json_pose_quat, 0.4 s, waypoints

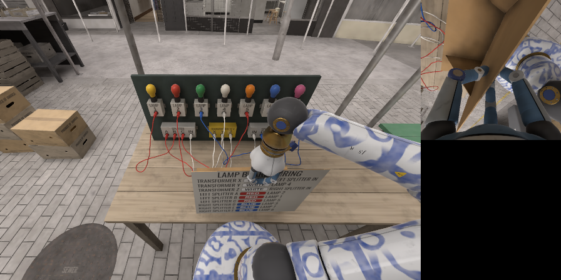R 283 1 323, 0 1 -100, -100 4 0, 0, tips 0 -11 144, 6 1 145, -4 1 146. Base. Head 0 46. Camera 21 151 774, 70 0 -72, 0 -100 0
{"arm": {"position": [0.283, 0.001, 0.323], "rotation": [0.007, -0.694, 0.720, 0.004], "gripper": 0.000, "thumb": [0.000, -0.011, 0.144], "index": [0.006, 0.001, 0.145], "middle": [-0.004, 0.001, 0.146]}, "base": [0.000, 0.000, 0.000], "head": [-0.001, 0.801]}

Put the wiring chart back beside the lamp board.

{"arm": {"position": [0.290, -0.001, 0.274], "rotation": [0.010, -0.682, 0.732, 0.001], "gripper": 0.031, "thumb": [0.000, 0.009, 0.130], "index": [-0.026, -0.015, 0.116], "middle": [0.027, -0.016, 0.115]}, "head": [-0.003, 0.800]}
